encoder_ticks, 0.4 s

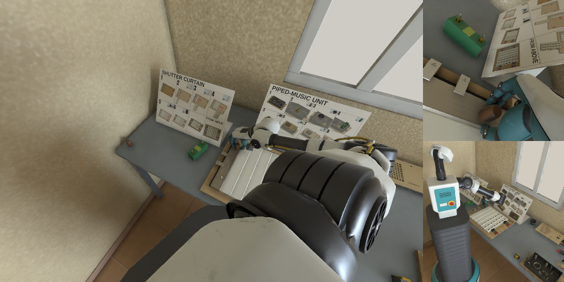R joints -32 58 100 55 -27 -3, 316 -475 828, 0 -1 -100, 98 19 0, 29, tips 15 24 124, 24 69 125, 7 68 126, -10 41 65, -22 41 58. Torso joints 449. Base. Head -42 54. Camera 44 -55 1542, 44 -39 -81, -67 -74 0
1687,2708,3183,2671,1744,2016,29,15,24,124,24,69,125,7,68,126,-10,41,65,-22,41,58,449,0,0,2048,1571,2663

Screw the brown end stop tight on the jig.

1794,2744,3085,3099,1576,1428,29,15,24,124,24,69,125,7,68,126,-10,41,66,-21,40,59,449,0,0,2048,1571,2663
